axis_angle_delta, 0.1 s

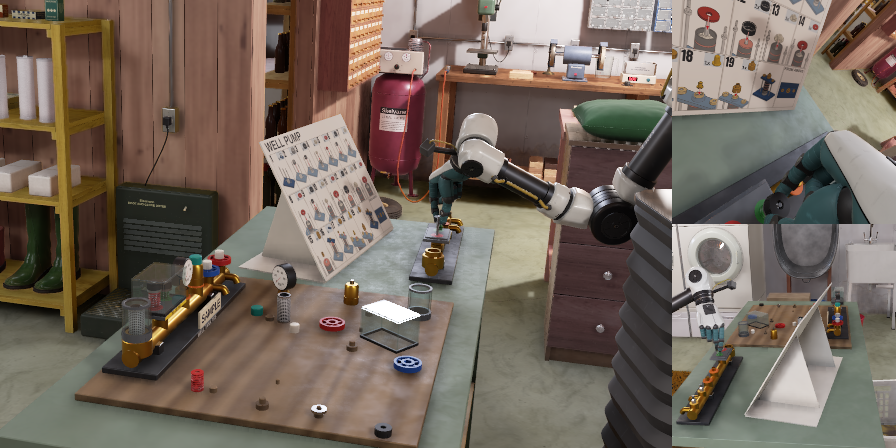R 446 -396 989, 1 1 -100, 31 -95 0, 6, tips 15 32 124, 16 61 125, 7 45 63, -10 43 56, -22 41 51. Base. Camera 731 1382 1482, -3 -96 -28, -100 2 4

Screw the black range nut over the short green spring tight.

position: 0.1 0.0 0.2; rotation: -0.01 0.04 -1.00 14.4; gripper: 0.0; thumb: 0.6 3.7 -1.8; index: 0.7 -3.7 -2.0; middle: 0.0 0.0 0.0; ring: 0.0 -0.1 0.0; little: 0.1 0.0 0.1
base: 0.0 0.0 0.0
